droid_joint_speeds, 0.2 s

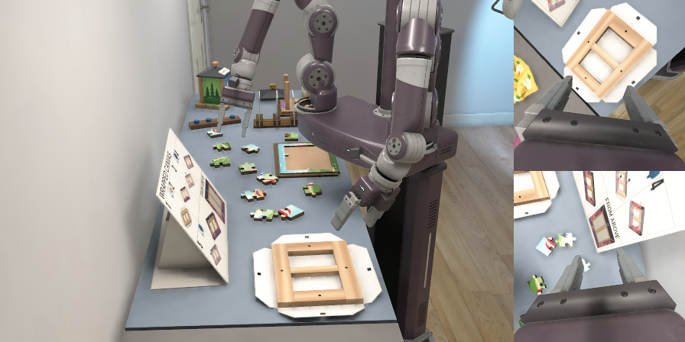R joints 31 -5 22 140 75 24 27, 331 -251 1039, 42 20 -88, 74 -63 21, 62. L joints 37 17 22 119 50 36 3, 360 287 989, 24 -39 -89, -96 2 -27, 94. Torso joints 749. Base. Camera 1219 1126 1692, -52 -74 -43, -81 59 -3

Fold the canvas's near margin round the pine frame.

[-0.96, -0.25, 0.91, -0.45, 1.43, -0.28, -0.42, 0.44, 0.12, 0.54, 0.15, -0.41, -0.29, 0.11, -0.59, 0.00, 0.000, 0.000, 0.000, 0.00]
